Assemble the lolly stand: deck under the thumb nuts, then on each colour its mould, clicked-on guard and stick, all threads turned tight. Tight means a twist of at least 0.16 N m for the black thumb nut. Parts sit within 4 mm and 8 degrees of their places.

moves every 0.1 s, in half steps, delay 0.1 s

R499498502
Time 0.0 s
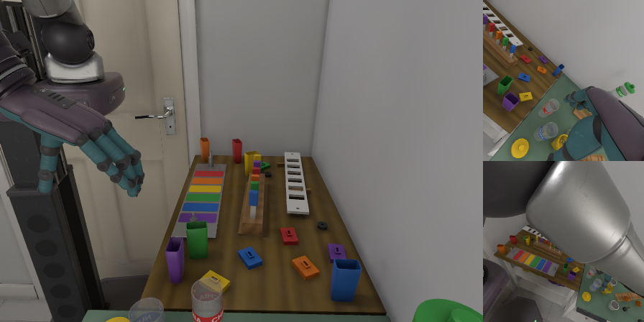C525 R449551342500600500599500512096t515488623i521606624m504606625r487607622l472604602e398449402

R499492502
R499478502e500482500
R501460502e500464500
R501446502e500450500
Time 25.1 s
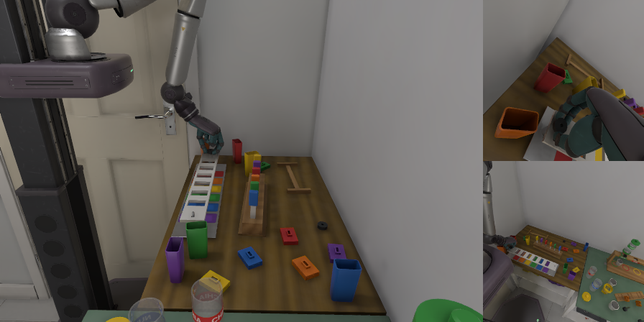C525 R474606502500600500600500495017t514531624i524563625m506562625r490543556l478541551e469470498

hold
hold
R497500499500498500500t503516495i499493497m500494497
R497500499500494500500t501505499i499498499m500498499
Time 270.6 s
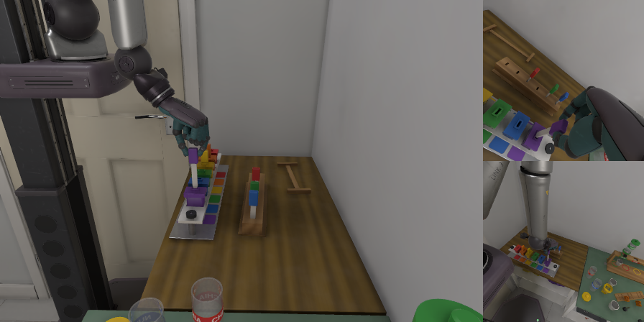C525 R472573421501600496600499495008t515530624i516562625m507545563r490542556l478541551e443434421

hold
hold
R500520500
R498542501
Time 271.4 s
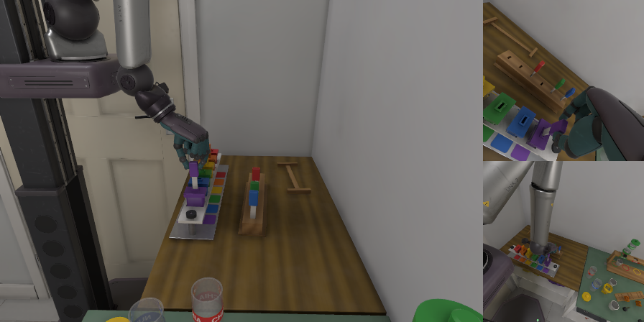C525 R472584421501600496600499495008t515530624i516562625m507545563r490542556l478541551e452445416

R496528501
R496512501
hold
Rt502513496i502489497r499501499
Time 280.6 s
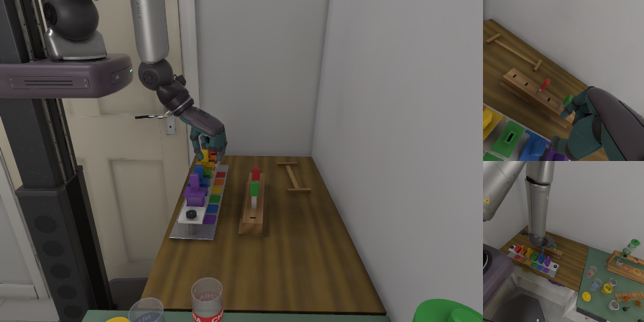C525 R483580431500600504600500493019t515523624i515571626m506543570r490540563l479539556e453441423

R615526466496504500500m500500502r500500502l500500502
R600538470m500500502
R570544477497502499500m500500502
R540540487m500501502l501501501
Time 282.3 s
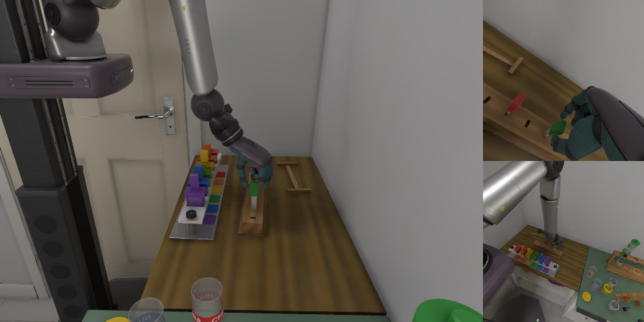C525 R510596422500600500599500489015t515526624i515568626m506543574r490540566l479539560e467458424

R498498501t500504500i501493500
Rt500501499i500495499
Rt501508497i501492497m500500498r500500498l500500498
Rt501514496i501488496m500500497r500500497
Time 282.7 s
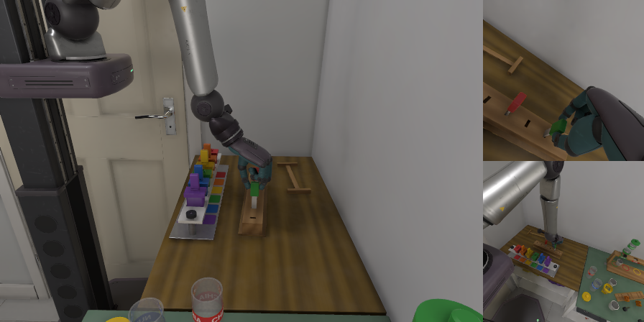C525 R510596422500600500599500489009t515529625i516563626m506544574r490540566l479539560e467458424

Rt501516496i502487496m500500497r500500497l501500497
R498496501i502487496m500500497r500500497
R498480501m500500497r500500497l501501497
R498460501m500500497r500500497
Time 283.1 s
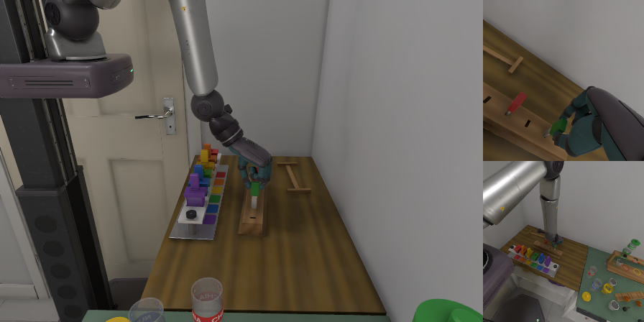C525 R510596422500600500599500489007t515531624i515563626m506544571r490540563l479539557e467458424

R497440499m500500497r500500497l500500498
R493426503m500500497r500500497l500500498
R477412513502498499500
R459406527m500500497r500501497l500501498
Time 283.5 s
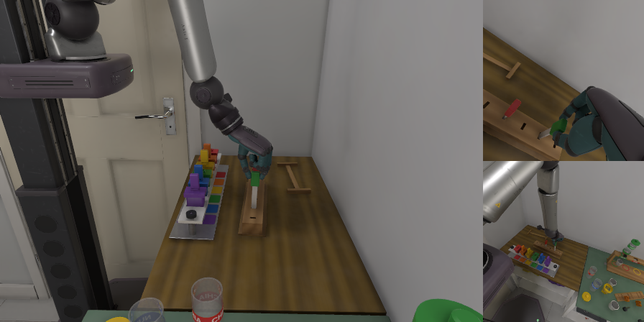C525 R510587422500600500599500489007t515531624i515563626m507544567r490540560l479540554e462450425

R431412544502496499500
R409428557503494501500
R394448569503494501500m500501498r500501499l500501499
R389466573504494500500
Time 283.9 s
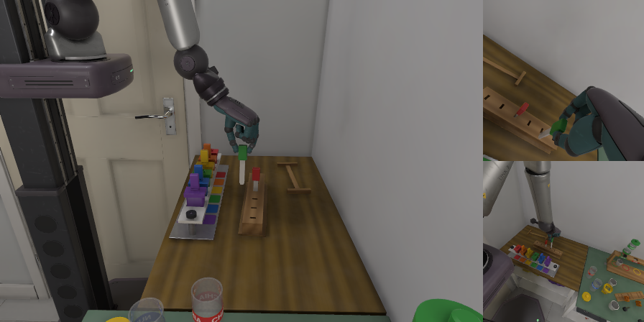C525 R499572429501600501600499491007t515531624i515563626m507544565r490541557l479541552e450435430

R387484574
R393498567503496501500r499502499e494490517
R416512550503496501500e516510507
R446522532e528524495
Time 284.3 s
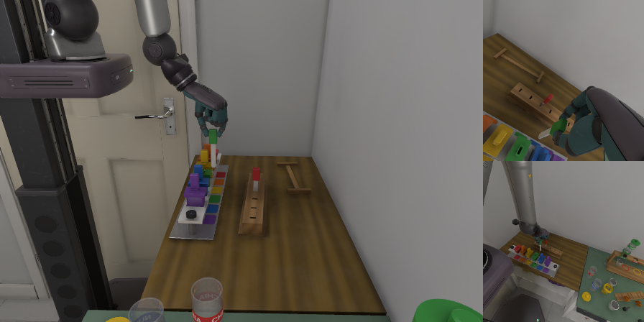C525 R480568442501600502600499494008t515531624i515563626m507545563r490542556l478542551e445429436

R474520515
hold
hold
hold
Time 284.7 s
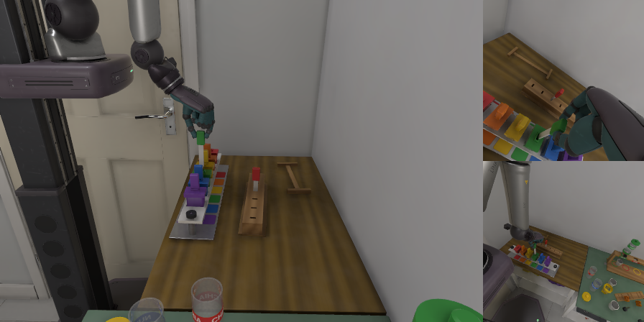C525 R473571447500600503600500495008t515531624i515563626m507545563r490543556l478542551e449432435

R496504500499502498500
R494508500500504496500
R494514500500504496500
R496514500
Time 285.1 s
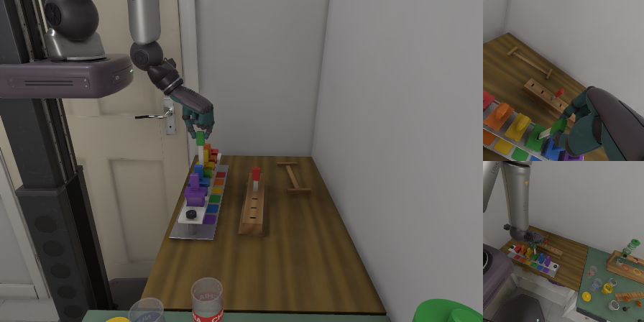C525 R473572447502600503600498494008t515531624i515563626m507545563r490543556l478542551e452435435

R497510499
hold
hold
R497500499
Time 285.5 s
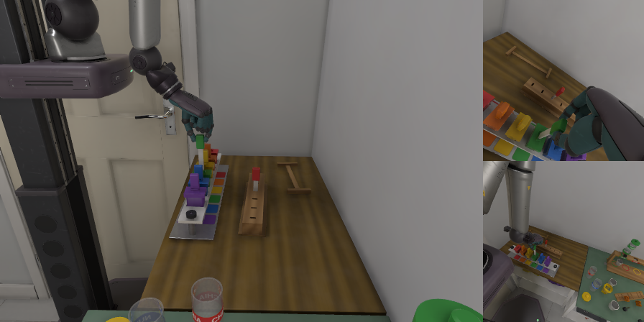C525 R472574447502600503600498493008t515531624i515563626m507545563r490543556l478542551e454436434

hold
R497502499
R497520499
R498542501
R498564501
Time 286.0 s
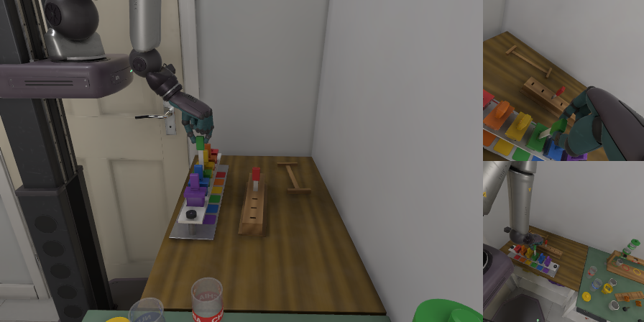C525 R472576447502600503600498493008t515531624i515563626m507545563r490543556l478542551e455438433

R500574500
R497566499
R497552499
R496528500
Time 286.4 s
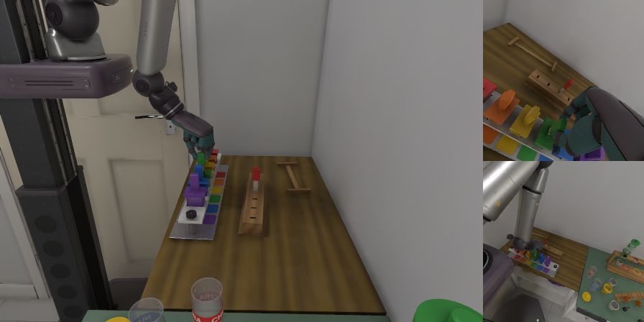C525 R473589447502600503600498493008t515531624i515563626m507545563r490543556l478542551e467455430

hold
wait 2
Rt501507498i501493498
R500498500t500499500i500499500
Rt500498500i500502500
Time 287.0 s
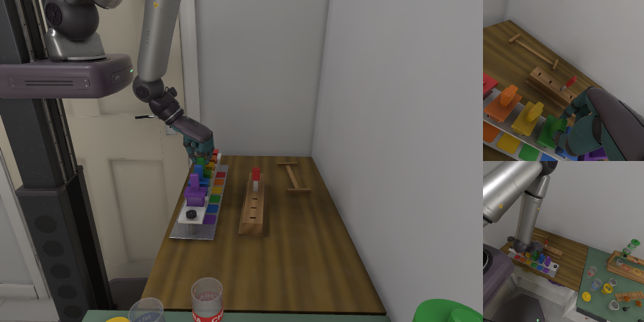C525 R472590447502600503600498493009t515530624i515564626m507545563r490543556l478542551e469457429

R498494501t500496500i500504500
R497480499t500494500i500506500m500500502r500499502l500499501
R499464498t500498500i500501500m500501503
R516450498t500496500i500503500m500500506r500498506l501498505
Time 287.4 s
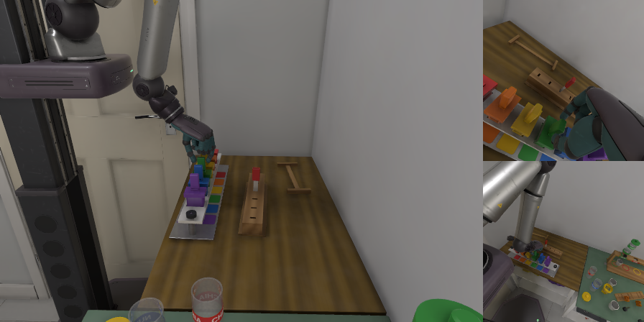C525 R473588447503600503600498493016t515526624i515569626m507545564r490542557l478541552e468456430

R537446496498500501500t500498500m500499505r500499504l501499504
R573458495498502501500
R604476492498502501500m500500502r500500502l500500502
R623496491496502501500m500500502
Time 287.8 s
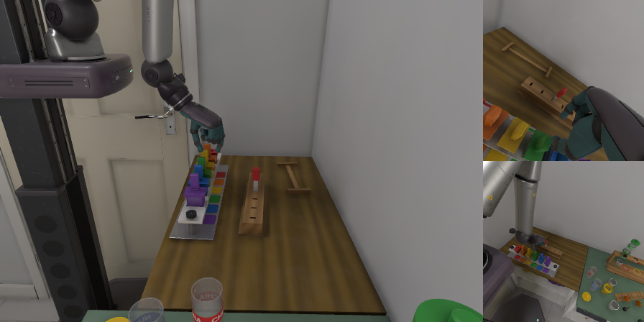C525 R481580446502600502600498493019t515524624i515571626m507544569r490541561l478540556e461444434

R627508491496502501500r500500502l500500502
R619524492497502503500m499500502r500500502
R606536491m499500502r500500502l501500502
R574542492498502501500r500500502
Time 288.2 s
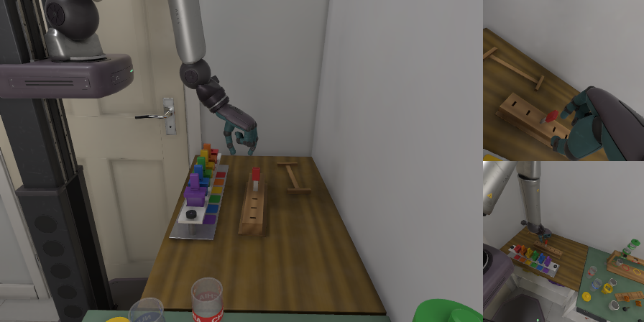C525 R506584444500600501600500492019t515523624i515571626m506544572r490541564l478540558e464445440

R543542494m500500502
R516528498r500499501
hold
Rm500500501
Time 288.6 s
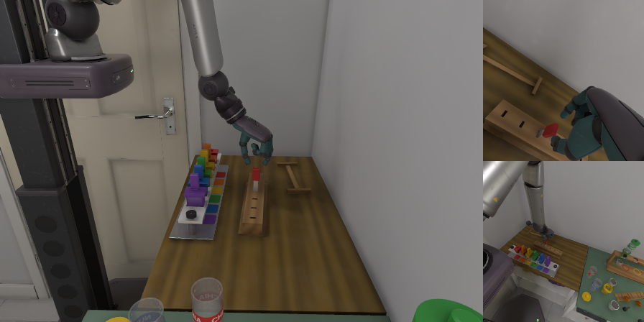C525 R512589443500600500600500491019t515523624i515571626m506544574r490540566l479539559e468451440

hold
hold
R498514501
R498526501500502500500
R497534499
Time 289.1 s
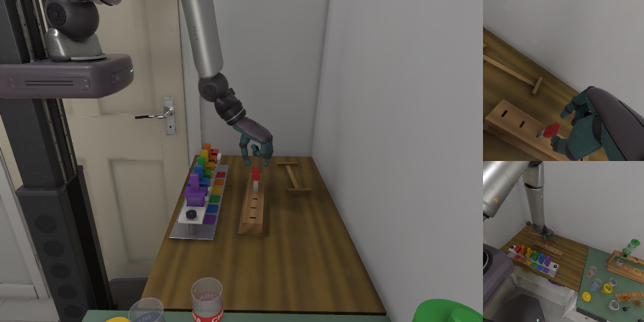C525 R512592444500600500600500490019t515523624i515571626m506544574r490540566l479539559e470453440

R497532499
R497522499
R497512499
hold
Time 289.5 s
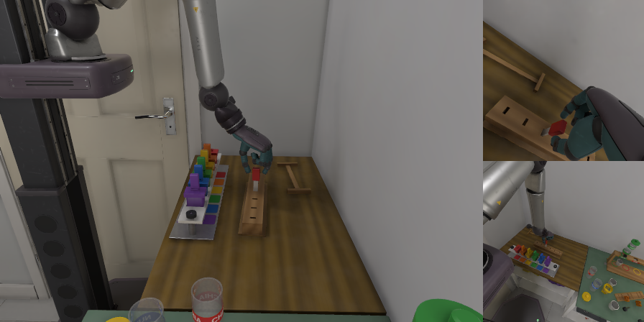C525 R512596444500600500599500490019t515523624i515571626m506544574r490540566l479539559e472458440

hold
hold
Rt500510500i500494500
hold
Rt500505500i500493500
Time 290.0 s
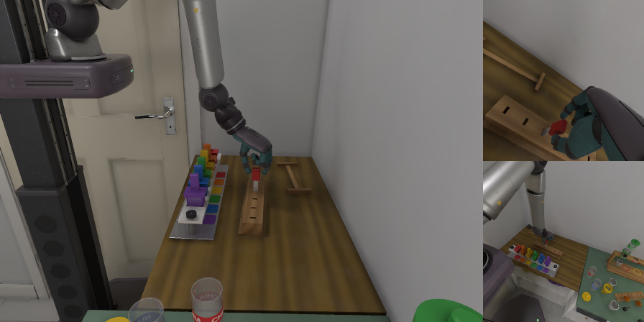C525 R512596443500600500599500490013t515528624i515568626m506544574r490540566l479539559e472458440

Rt500503500i500493500
Rt501504499i501494498
Rt501511497i501490497m500500497r500500497l500500498
Rt502516495i502487495
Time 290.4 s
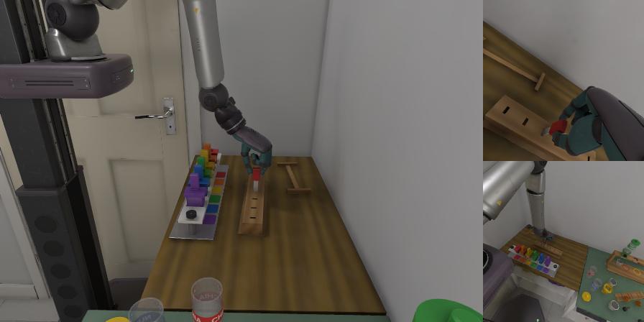C525 R512596443500600500599500490009t515530625i515564626m506544574r490540566l479539559e472458440

Rm500500497r500500497l501500497
R498490501t501515495i502485495m500500497r500500497
R498472501m500500497l501501498
R498450501m500500497r500500497l500500498
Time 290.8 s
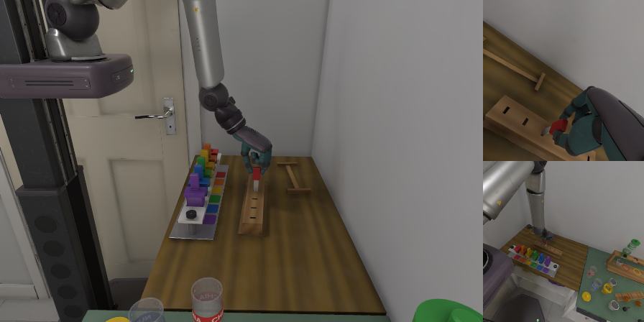C525 R512596444500600500599500490007t515532624i515564625m506544570r490540562l479540556e472458440

R497434499
R490422508t501514496m500500497r500501497l500500498
R475412525500498500500
R455412550
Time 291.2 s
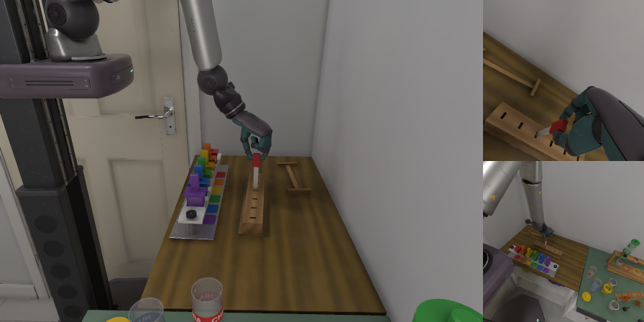C525 R510582445500600500599500490007t515532624i515564625m506544566r490541558l479540553e464444443

R437424574498496501500t501515496m500500497r500501498l500501498
R423442588
R416456597499496503500
R413468601t501515495m500501499r500501499l500501499
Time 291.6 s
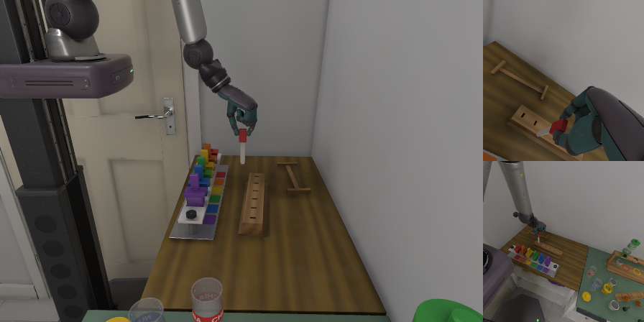C525 R498570460500600499600500492007t515532624i515564625m506544563r490541557l478541551e454432457

R411478601499496503500
R410490600e467484581
R413498596
R426510580500498500500
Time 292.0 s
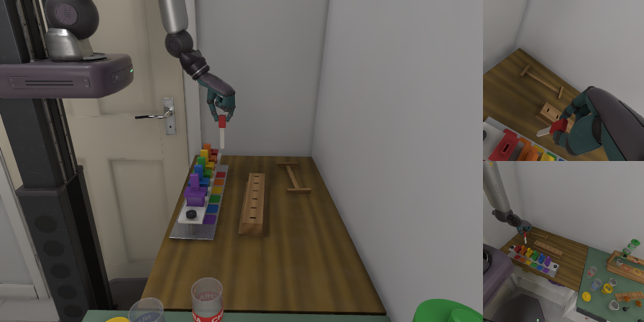C525 R484567476499600498600501494008t515532624i515564625m506545563r490542556l478542551e448429469

R447520557
R469522529501498502500
R487514511
hold
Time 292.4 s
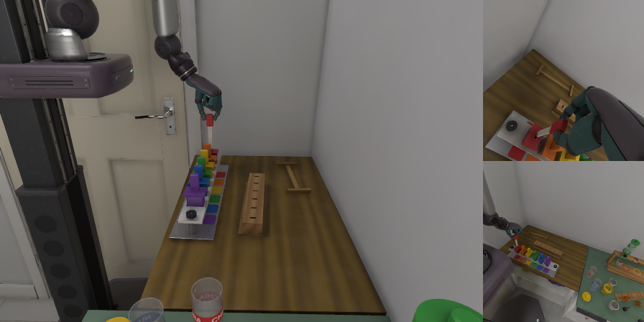C525 R475571486499600498600501495008t515532624i515564625m506545563r490542556l478542551e448431479

hold
hold
R495502498497504497500
R492508497496508495500
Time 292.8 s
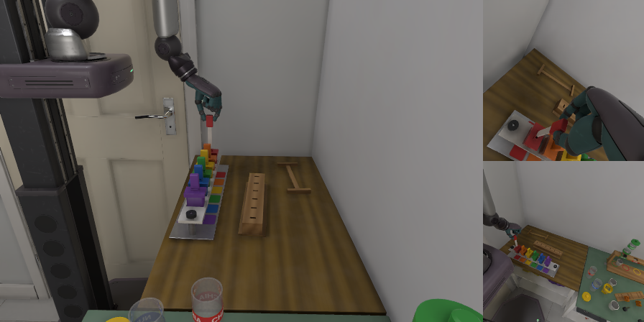C525 R475571486498600498600501495008t515532624i515564625m506545563r490542556l478542551e449431479

R492512497496508495500
R495514498
R497510499
hold
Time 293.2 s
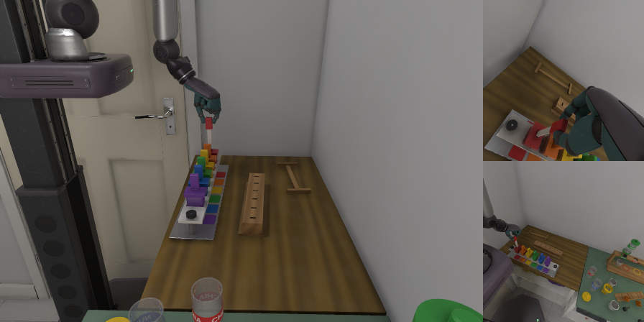C525 R475573486501600496600499491008t515532624i515564625m506545563r490542556l478542551e450434483

hold
hold
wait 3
R498498494
hold
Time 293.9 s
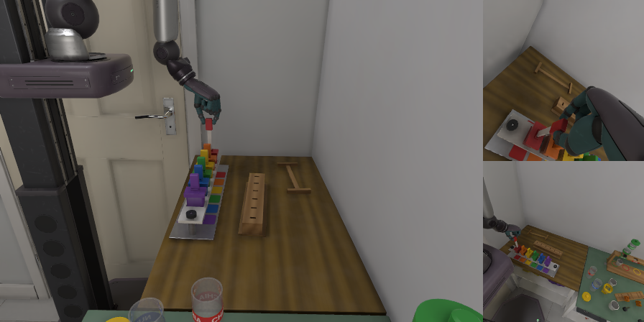C525 R475574486501600496600499491008t515532624i515564625m506545563r490542556l478542551e451435483

hold
hold
hold
R497490497
R497484497
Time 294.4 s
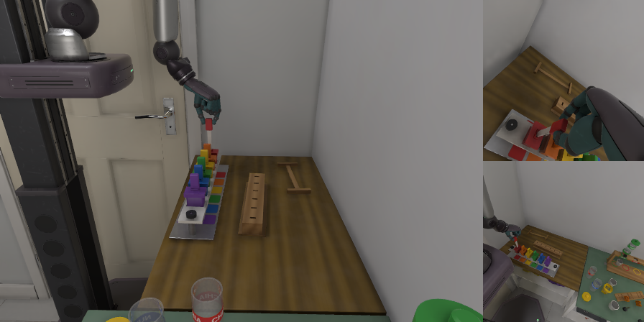C525 R475574486501600496600499491008t515532624i515564625m506545563r490542556l478542551e451435483

R497484497
hold
hold
hold
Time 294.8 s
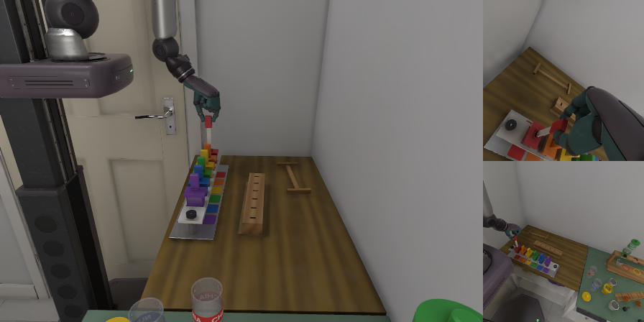C525 R474572486501600496600499491008t515532624i515564625m506545563r490542556l478542551e449433482

R499500498
R499504498501500502500
R499510498
R499512498
R499510496
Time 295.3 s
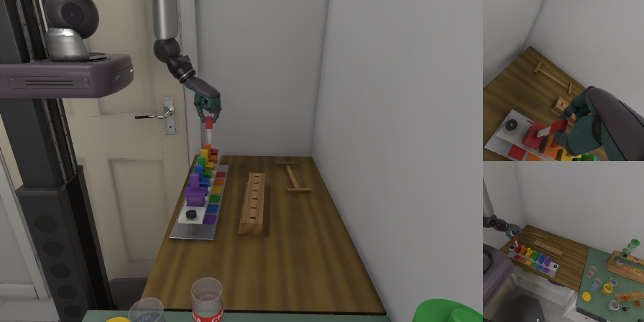C525 R475573486500600496600500491008t515532624i515564625m506545563r490542556l478542551e450433482

hold
R497500497
hold
hold
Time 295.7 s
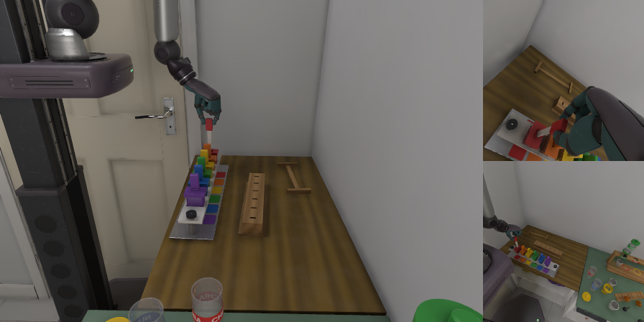C525 R475574486500600496600500491008t515532624i515564625m506545563r490542556l478542551e451435483

R497520499
R499542498
R499566496
R499574498
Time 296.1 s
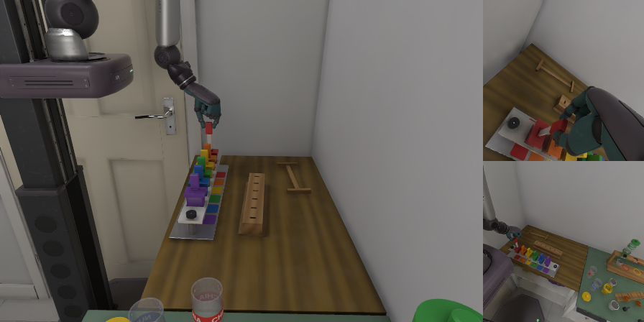C525 R475578486500600496600500491008t515532624i515564625m506545563r490542556l478542551e454438484

R497568497
R497550499
R497528497
hold
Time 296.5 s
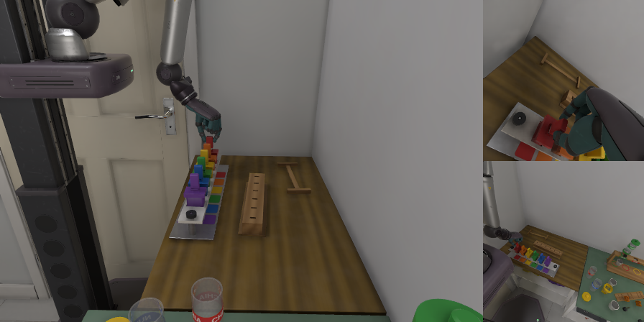C525 R475590486500600496600500491008t515532624i515564625m506545563r490542556l478542551e465453488

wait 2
Rt501507498i501493498
R499498498t499500500i500499500
Rt500498500i500502500
R497492499t500496500i500504500
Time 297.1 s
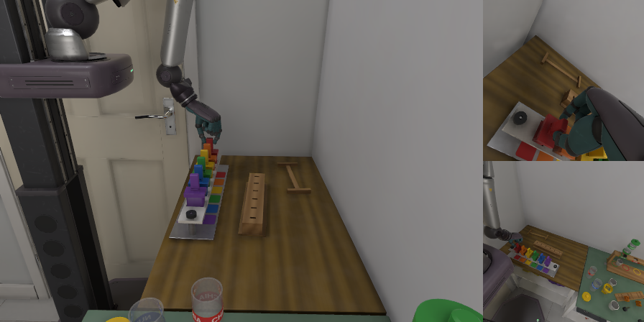C525 R475590486500600496600500491010t514530624i515565626m506545563r490542556l478542551e465453488

R497476497t500493500i500506500m500500502r500499502l500499501
R498454494t501494500m500498506r500497503l501497503
R502430484i500502500m500498507r500499506l500499504
R508416467m500499507r500499504l500499503
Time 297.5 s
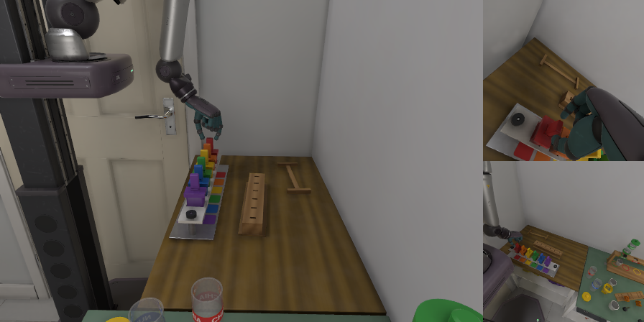C525 R475584485500600496600500491018t515524624i515571626m506543568r490540559l478540553e461445485

R517420433i500499500m500500502r500500503l501500505
R525432404m500500502r500500502
R530444385m500500502r500500502l501500504
R530450385r500500502l500500502
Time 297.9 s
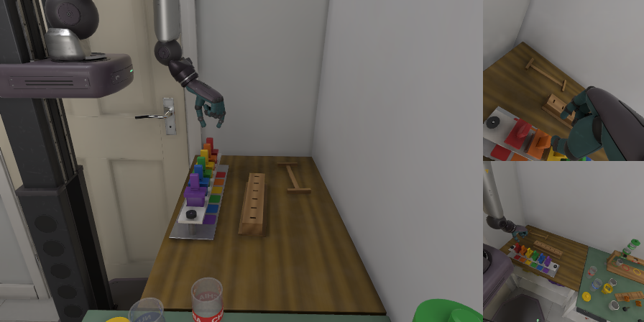C525 R479572473500600496600500491018t515524624i515570626m506543571r490540563l479539558e453434475

R523460401m500500502r500500502
R516468425r500500502
R509482456
R503492481m500501501
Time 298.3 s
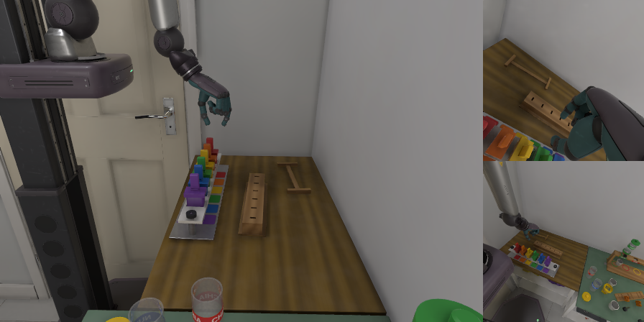C525 R483565457500600497600500491018t515524624i515570626m507543573r490540565l479539559e446426459

hold
hold
hold
R497498499
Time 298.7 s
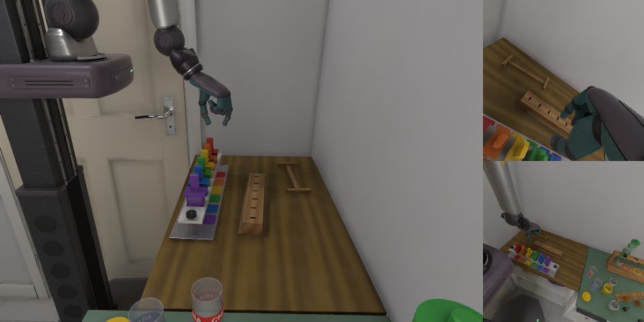C525 R483565456500600496600500491019t515524624i515570626m507544574r490540566l479539559e445426457

hold
hold
hold
hold
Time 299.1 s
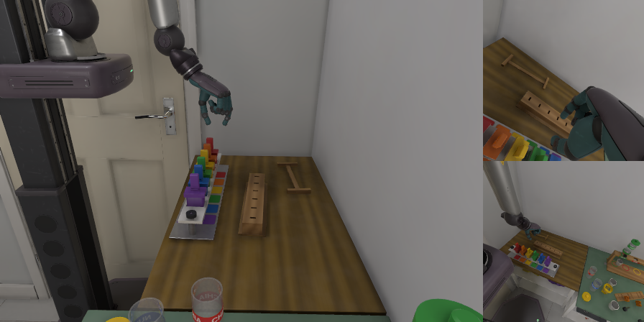C525 R483564456500600496600500491019t515524624i515570626m507544574r490540566l479539559e445426458

hold
hold
hold
hold
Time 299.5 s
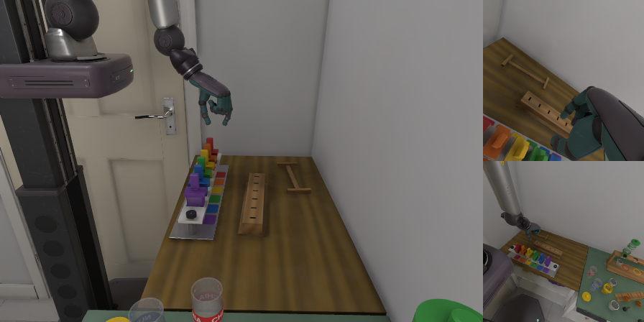C525 R483564456500600496600500491019t515524624i515570626m507544574r490540566l479539559e445426458

done
